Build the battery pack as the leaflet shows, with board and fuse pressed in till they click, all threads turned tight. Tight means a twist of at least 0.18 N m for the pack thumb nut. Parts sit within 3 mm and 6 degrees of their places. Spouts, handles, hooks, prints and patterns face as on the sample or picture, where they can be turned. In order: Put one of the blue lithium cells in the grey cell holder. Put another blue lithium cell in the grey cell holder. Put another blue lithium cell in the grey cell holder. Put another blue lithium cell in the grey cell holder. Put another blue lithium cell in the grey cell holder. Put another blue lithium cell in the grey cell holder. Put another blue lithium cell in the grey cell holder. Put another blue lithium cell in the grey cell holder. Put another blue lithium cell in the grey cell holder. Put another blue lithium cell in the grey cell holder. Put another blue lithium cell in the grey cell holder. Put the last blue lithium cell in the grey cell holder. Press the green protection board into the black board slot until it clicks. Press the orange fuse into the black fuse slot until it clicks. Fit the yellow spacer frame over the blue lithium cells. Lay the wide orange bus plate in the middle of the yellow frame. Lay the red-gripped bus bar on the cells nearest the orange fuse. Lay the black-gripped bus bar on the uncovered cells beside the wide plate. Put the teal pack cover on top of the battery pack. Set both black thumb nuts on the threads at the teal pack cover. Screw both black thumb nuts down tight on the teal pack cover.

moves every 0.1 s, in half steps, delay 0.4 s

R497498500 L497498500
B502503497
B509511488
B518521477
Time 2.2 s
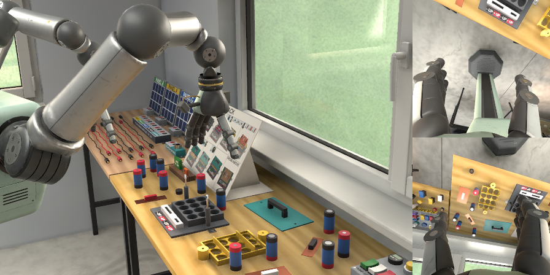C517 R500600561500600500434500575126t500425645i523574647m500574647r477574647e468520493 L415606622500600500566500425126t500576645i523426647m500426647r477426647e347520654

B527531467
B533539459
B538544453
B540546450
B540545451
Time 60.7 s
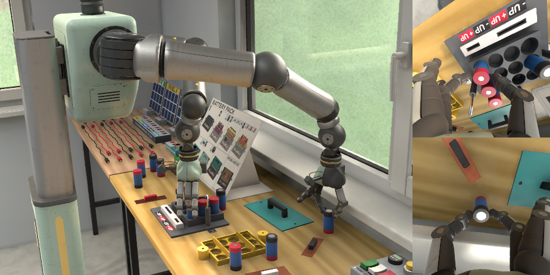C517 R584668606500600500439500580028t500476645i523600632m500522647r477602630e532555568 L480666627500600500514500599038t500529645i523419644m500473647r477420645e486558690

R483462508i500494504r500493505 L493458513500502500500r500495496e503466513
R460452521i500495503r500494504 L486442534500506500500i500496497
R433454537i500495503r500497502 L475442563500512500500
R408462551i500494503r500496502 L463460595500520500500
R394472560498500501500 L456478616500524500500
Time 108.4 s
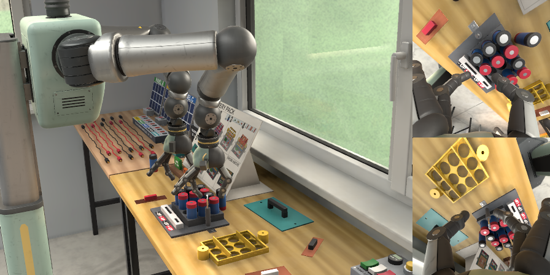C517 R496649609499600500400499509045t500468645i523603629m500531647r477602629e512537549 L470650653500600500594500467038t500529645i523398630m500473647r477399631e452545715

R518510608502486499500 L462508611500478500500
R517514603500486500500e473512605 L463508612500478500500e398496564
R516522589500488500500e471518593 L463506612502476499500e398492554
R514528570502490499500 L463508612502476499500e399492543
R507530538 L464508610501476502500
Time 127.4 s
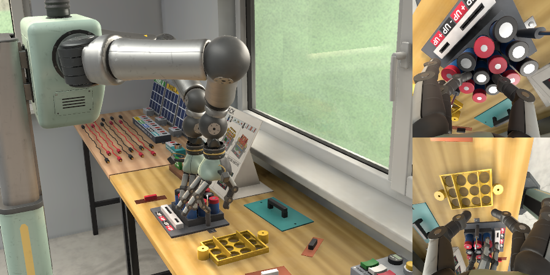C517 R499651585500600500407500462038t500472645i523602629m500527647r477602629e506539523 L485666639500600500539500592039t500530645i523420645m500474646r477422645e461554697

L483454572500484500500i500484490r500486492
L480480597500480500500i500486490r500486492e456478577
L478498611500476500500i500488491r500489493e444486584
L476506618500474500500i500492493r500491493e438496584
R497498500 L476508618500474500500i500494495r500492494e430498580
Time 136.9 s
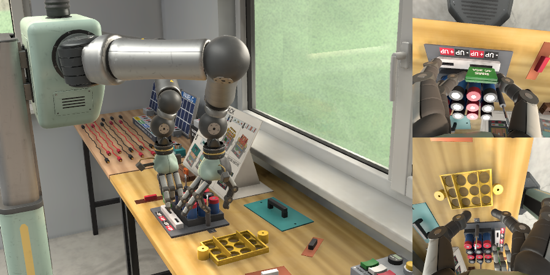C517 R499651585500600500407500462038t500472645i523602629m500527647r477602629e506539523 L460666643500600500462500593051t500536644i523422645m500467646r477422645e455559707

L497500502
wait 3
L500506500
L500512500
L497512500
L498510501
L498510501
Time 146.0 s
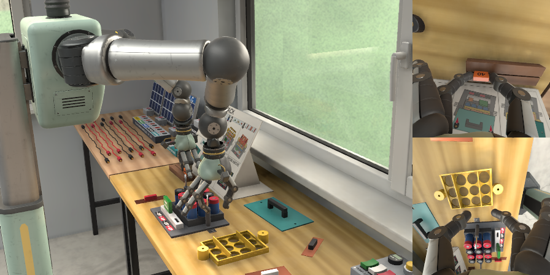C517 R499651585500600500407500462038t500472645i523602629m500527647r477602629e506540522 L472676727500600500458500591027t500522645i523402633m500478647r477397629e419553742

L497488500t500471485i500505503m500543474r500507505
L499478498i500503502r500506505
L499468498i500501501r500507505
L499458498i500499499r500507504
L499438498
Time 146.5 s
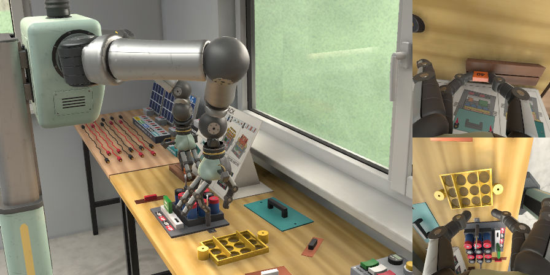C517 R499651585500600500407500462038t500472645i523602629m500527647r477602629e506540522 L472675727500600500458500591022t500519644i523409639m500480646r477404635e419552743

L498420497i500499499r500505503
L497412487r500507504
L498414468
L495440435
L495466405498502501500e533486484
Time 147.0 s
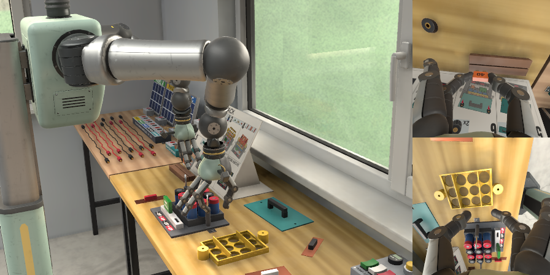C517 R499651585500600500407500462038t500472645i523602629m500527647r477602629e506540522 L472661727500600500458500591022t500519644i523415642m500480646r477413641e414545745

L494486385e553492477
L495496377
L493502374501502502500
L491504378
L494500375e579510446
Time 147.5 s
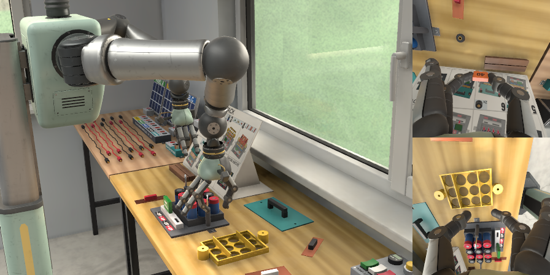C517 R499651585500600500407500462038t500472645i523602629m500527647r477602629e506539523 L471647707500600500459500591022t500519644i523415643m500480646r477419644e418539744

L492502377497502500500e581510434
L492500377
L491500375
L492502377500502500500
L492502377
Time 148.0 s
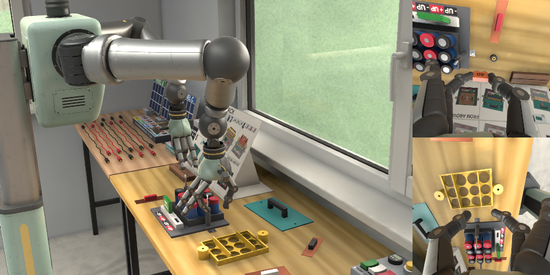C517 R499651585500600500407500462038t500472645i523602629m500527647r477602629e506540522 L470648673500600500460500592022t500519644i523415643m500480646r477419644e439542730

L492502379e563506395
L493508387e555492391
L494520411499502498500e538500409
L495534438
L496544465
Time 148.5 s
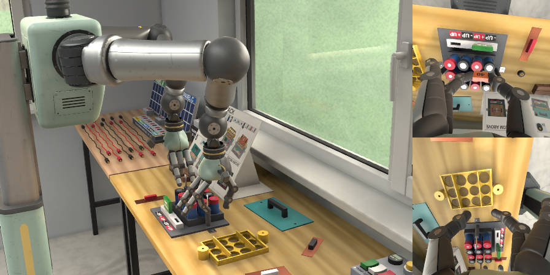C517 R499651585500600500407500462038t500472645i523602629m500527647r477602629e506539522 L469649639499600500461500592022t500519644i523415643m500480646r477419644e458547704

L498552484
L498556494
L499552498500500500500e493546495
L497544500e492544496
L498534501e495528497
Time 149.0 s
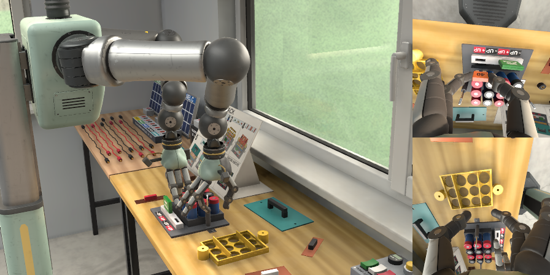C517 R499651585500600500407501462038t500472645i523602629m500527647r477602629e506540523 L468659623500600500462500593022t500519644i523415643m500480646r477419644e464553688

L498518501
hold
hold
hold
hold
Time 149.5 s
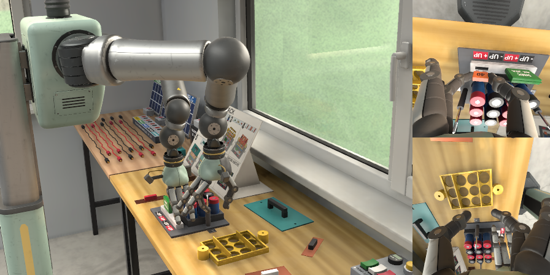C517 R499651585500600500407500462038t500472645i523602629m500527647r477602629e506540522 L468670623499600500462500593022t500519644i523415643m500480646r477419644e463561686

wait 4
L497500502
hold
L497498502
hold
hold
L496506501
L496512501
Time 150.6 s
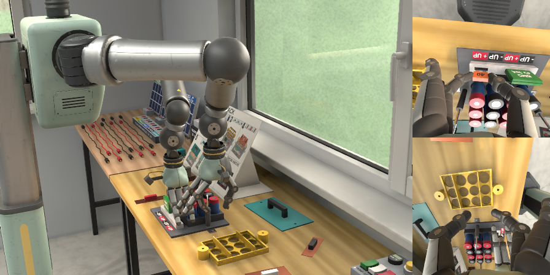C517 R499651585500600500407500462038t500472645i523602629m500527647r477602629e506540522 L468670623500600500462500593022t500519644i523415643m500480646r477419644e463561687

L497512502
L498510501t500472486m500544473r500501500
L498508501
L498510501
L497512502r500502501
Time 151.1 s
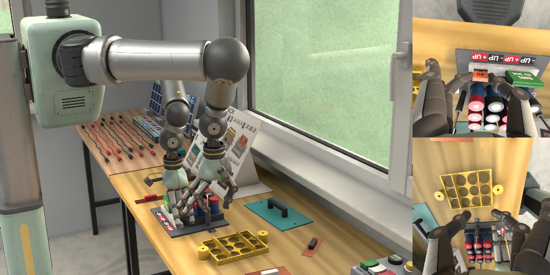C517 R499651585500600500407500462038t500472645i523602629m500527647r477602629e506540522 L468672623500600500462500593022t500519644i523415643m500480646r477419644e463563687

L496514501
L497514502
L497516502
L497518502
L497518502
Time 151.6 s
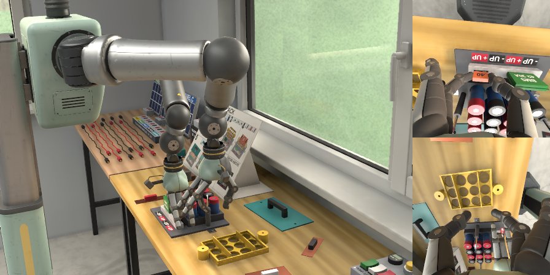C517 R499651585500600500407501462038t500472645i523602629m500527647r477602629e506540522 L468674623500600500462500593022t500519644i523415643m500480646r477422645e463564686

hold
Lm500542476
hold
hold
L497508502
L497502502
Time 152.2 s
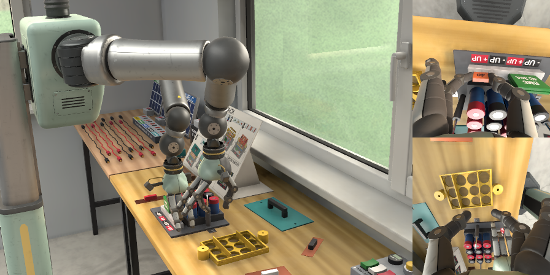C517 R499651585500600500407501462038t500472645i523602629m500527647r477602629e506540523 L468675623500600500462500593022t500519644i523415643m500480645r477422645e462565686

L497498502
L497496502
L498494501
hold
hold
L498498501
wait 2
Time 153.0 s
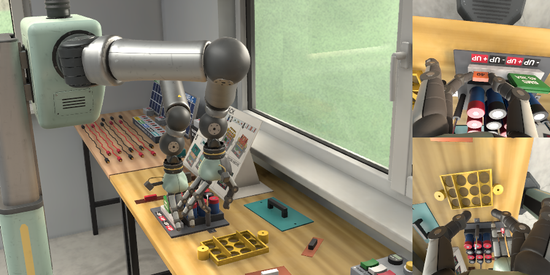C517 R499651585500600500407500462038t500472645i523602629m500527647r477602629e506540522 L468674623500600500462500593022t500520644i523415643m500480646r477422645e462565686

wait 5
Lt500472486m500541476
Lt500486495i500498499m500522492
Lt500501500i500499500m500501500
Lm500499500
hold
Lt500500499i500501500
Lt500502500i500498499m500499500r500497499
Lt500504500m500498500r500495498
Li500496498r500496498
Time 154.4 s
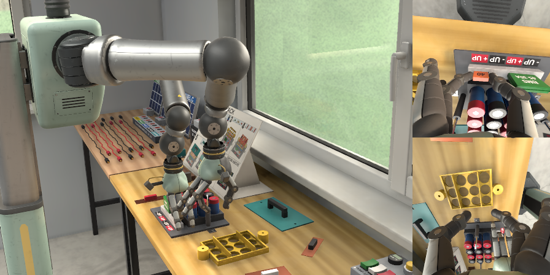C517 R499651585500600500407500462038t500472645i523602629m500527647r477602629e506540522 L468674623500600500462500593027t500522644i523416643m500477646r477422645e462565686

R498500501500510500500 L496490501t500502500
R503504500500524500500 L496476501t500501500i500493495r500490494
R508510501500544500500 L493458511500504500500t500501500i500491493r500487492
R514514502500564500500 L486440521500512500500i500493495r500484489
R517516502500574500500 L473440547500524500500i500495496r500489492
R518518504500578500500e502516506 L457454574500538500500i500490492r500491493e483450572
R517518505500578500500e502514506 L447466595500548500500i500492493e471450586
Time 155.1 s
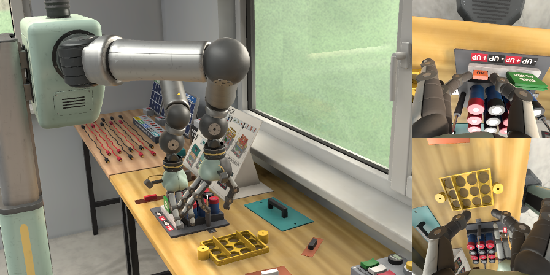C517 R500652585500600500403500475038t500472645i523602629m500527647r477602629e506541522 L468671624500600500463500593032t500525644i523410640m500475646r477414641e463562688

R515518503500580500500e501518504 L442472601500552500500r500497497
R517520502500580500500e501522507 L442478601500552500500i500496496
R518524501500578500500 L442478601500552500500i500497497r500499499
R516538500499572498500 L443476603501554502500
R511560501499560498500 L442478601501554502500r500497498e408480600
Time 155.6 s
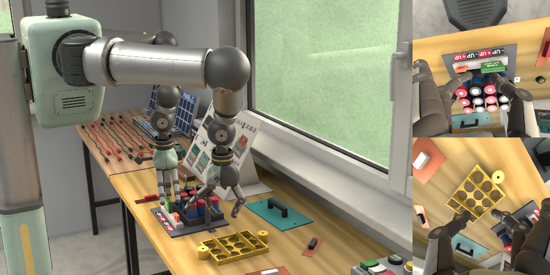C517 R505657586500600500410500544038t500472645i523602629m500527647r477602629e506546523 L458658641500600500494500600033t500526644i523401632m500475646r477398630e456549708

R508562501500540500500e503528513 L445480596500550500500r500497497e390498599
R503546500502516499500e500528513 L453482583502542499500r500498498e387512586
R498528501 L464486564502532499500e404510560
R497510500500500500500 L475490540500522500500e436498532
L488494520501512502500
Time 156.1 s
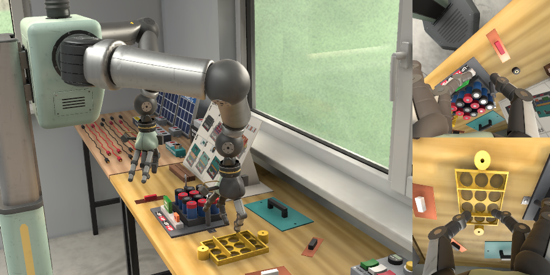C517 R510669586500600500455500589038t500472645i523602629m500527647r477602629e507554526 L443652669500600499543501590033t500526644i523398629m500475646r477399631e433542735

hold
L500500500
hold
R497498500
hold
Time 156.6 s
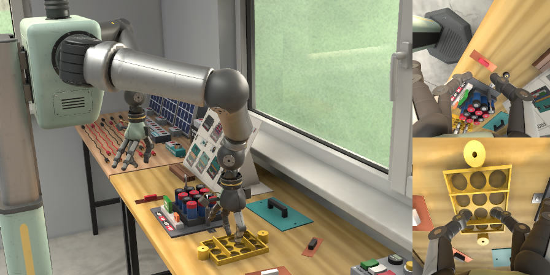C517 R510674586500600500459500591038t500472645i523602629m500527647r477602629e506557527 L436649681500600499562500579033t500526644i523398629m500475646r477397629e418543744

hold
hold
hold
hold
R499500498
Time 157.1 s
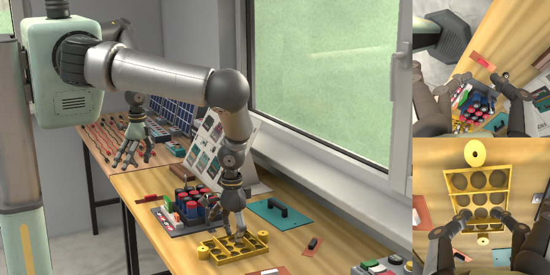C517 R510674586500600500459500591038t500472645i523602629m500527647r477602629e506557527 L436649681500600500562500579033t500526644i523398629m500475646r477397629e418543744

R500500497 L499498498
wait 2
L499500498
Rt500497501i500499501m500503501r500499501
Rt500484504i500491507m500516503r500491507
Rt500471504i500481513m500530503r500481513
Rt500460500i500475515m500541499r500475515
Rt500464497i500479512m500531498r500479511
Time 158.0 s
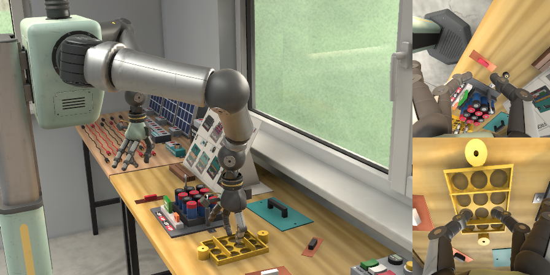C517 R510674586500600500459500591038t500471645i523602629m500527647r477602629e506557526 L436649681500600500562500579033t500526644i523398629m500475646r477397629e418543743

Rt500475496m500520497
Rm500509498
Rt500494498
Rt500498499
R497504500
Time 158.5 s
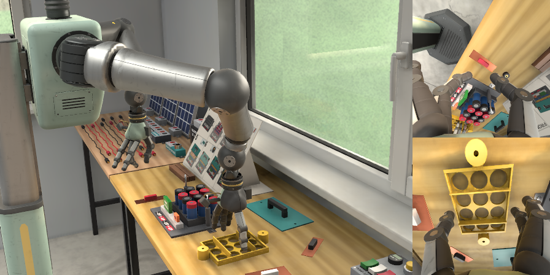C517 R510674586500600500459500591123t500429647i523576646m500570648r477576646e506557526 L436649681500600500562500579033t500526644i523398629m500475646r477397629e418543743

R497512500502502499500
R497520500
R497524500
R498522501
R499520498
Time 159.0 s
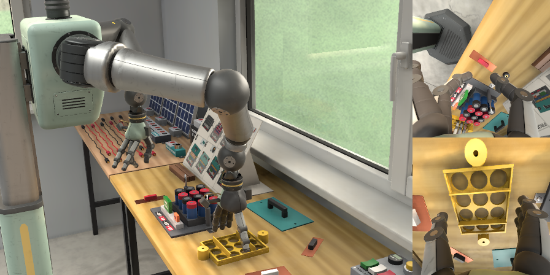C517 R510675586500600500459500591126t500425645i523574647m500573647r477574646e506558526 L436649681500600500562500579033t500526644i523398629m500475646r477397629e418543743

R497514500
hold
hold
R499498498r500499501
Rt500504500i500496500m500497500r500495501
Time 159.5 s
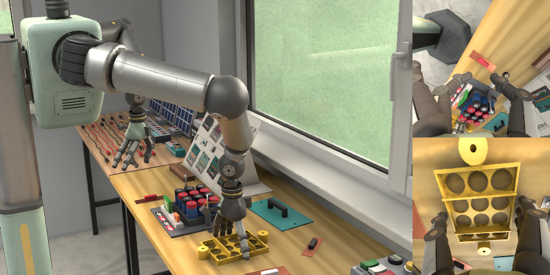C517 R510681586500600500460500591126t500425645i523574647m500573647r477574646e506561528 L436649681500600500562500579033t500526644i523398629m500475646r477397629e418543743

Rt500505500i500495500m500496500r500494501
Rr500495500
Rt500504499i500496499m500497499r500497499
Ri500496499m500496499r500497499
Rt500498500i500496500r500501500
Rt500499500i500499500m500500501r500499500
Rt500508503i500497501m500498501r500496501
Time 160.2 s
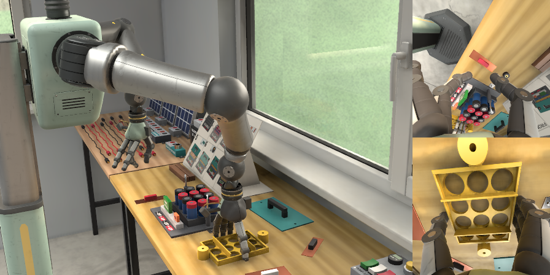C517 R510681586500600501460500591123t500429645i523569647m500569647r477568647e506561528 L436649681500600500562500579033t500526644i523398629m500475646r477397629e418543743

Rt500517504i500494502m500494502r500492502
Rt500520504i500490502m500490502r500490502
R497490500i500489502
R497478500i500488502m500490502r500489502
R500456500
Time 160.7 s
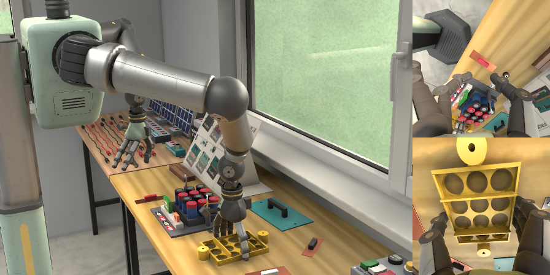C517 R510681586500600500460500591120t500430645i523566646m500567647r477566647e506561528 L436649681500600500562500579033t500526644i523398629m500475646r477397629e418543743

R500432500e504458492
R498414501500498500500i500489502r500490502e503448488
R497404505500496500500
R488412520498484501500
R479426542497468500500
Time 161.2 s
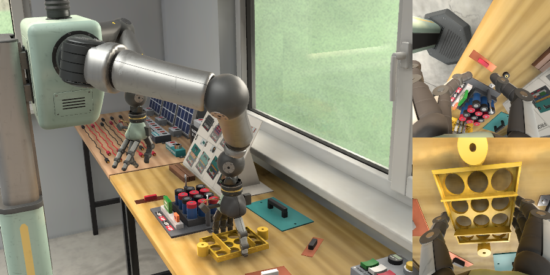C517 R510675586500600501460499591117t500431645i523565647m500566647r477566647e506556526 L436649681500600500562500579033t500526644i523398629m500475646r477397629e418543743

R467448569499450498500
R458468589500434500500
R454482597498426501500e526486604
R455486599498424501500e519488612
R452486598500424500500e511490611
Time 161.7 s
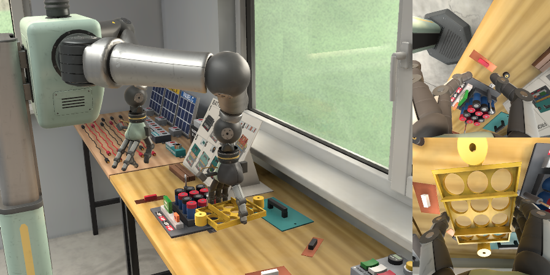C517 R507653592500600500444500583117t500431645i523565647m500566647r477566647e509546530 L436649681500600500562500579033t500526644i523398629m500475646r477397629e418543743

R450486598500424500500e503490614
R453486595500426500500e497490609
R454486594501428502500e489488603
R457494584501434502500
R466504570503444500500
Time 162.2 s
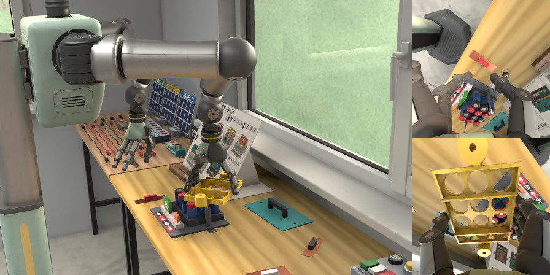C517 R495648619500600499403500526117t500431645i523565647m500566647r477566647e513542560 L436650681500600500562500579033t500526644i523398629m500475646r477397629e418543743

R476516544502464499500
R489524519500482500500
R497520502
hold
hold
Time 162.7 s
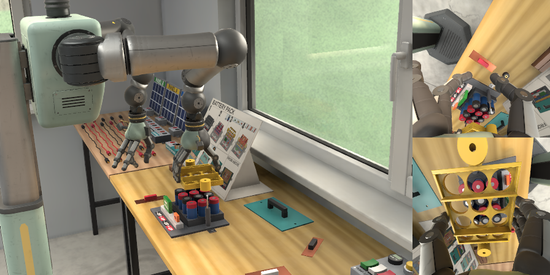C517 R484648642500600500406500466117t500431645i523565647m500566647r477566647e508542582 L436650681500600500562500579033t500526644i523398629m500475646r477397629e418543743

L499498498
hold
R499498498
hold
hold
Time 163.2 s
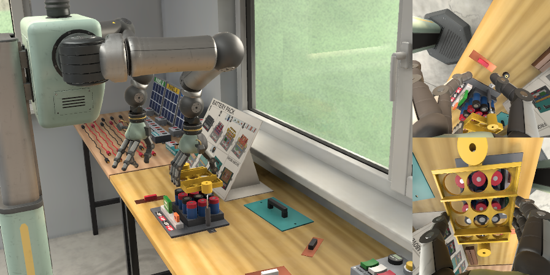C517 R483651643500600499408500462117t500431645i523565647m500566647r477566647e508544584 L436649681500600500562500579033t500526644i523398629m500475646r477397629e418543743

hold
hold
hold
R499498496
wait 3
R498500497
R498506497
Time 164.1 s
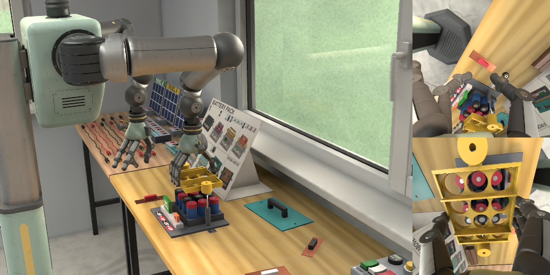C517 R483651643500600500408500462117t500431645i523565647m500566647r477566647e508544584 L436649681500600500562500579033t500526644i523398629m500475646r477397629e418543743

R499510496
R499508496
R499508498
R499510498
R498510497
R499508496
R500508497
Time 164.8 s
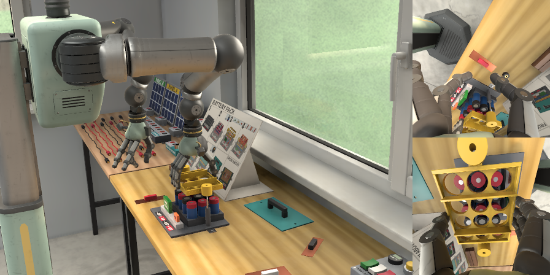C517 R483653643500600500408500462117t500431645i523565647m500566647r477566647e508545584 L436649681500600500562500579033t500526644i523398629m500475646r477397629e418543743

R500510497
R498510497
R498510497
R498510497
R499508496
